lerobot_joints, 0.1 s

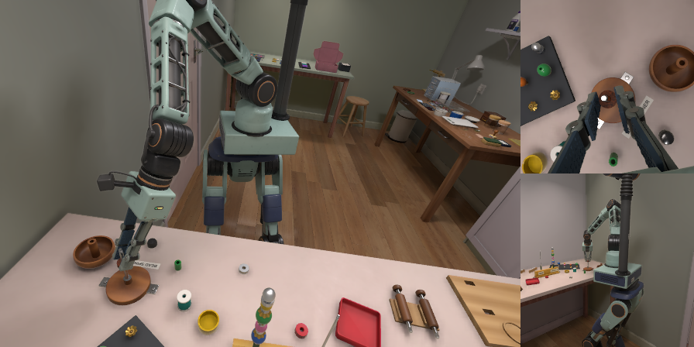R joints 64 44 42 108 -80 37 -91, 496 -358 888, 23 -37 -90, -85 -52 0, 25. Torso joints 357. Base. Camera 915 -210 1389, -80 24 -55, 21 97 13
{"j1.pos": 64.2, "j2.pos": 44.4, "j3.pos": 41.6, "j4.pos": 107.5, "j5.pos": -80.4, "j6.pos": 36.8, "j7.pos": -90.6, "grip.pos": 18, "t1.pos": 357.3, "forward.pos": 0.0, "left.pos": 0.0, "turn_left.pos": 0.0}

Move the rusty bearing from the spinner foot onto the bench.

{"j1.pos": 66.9, "j2.pos": 41.1, "j3.pos": 45.4, "j4.pos": 107.0, "j5.pos": -74.0, "j6.pos": 39.1, "j7.pos": -96.8, "grip.pos": 14, "t1.pos": 357.8, "forward.pos": 0.0, "left.pos": 0.1, "turn_left.pos": 0.0}
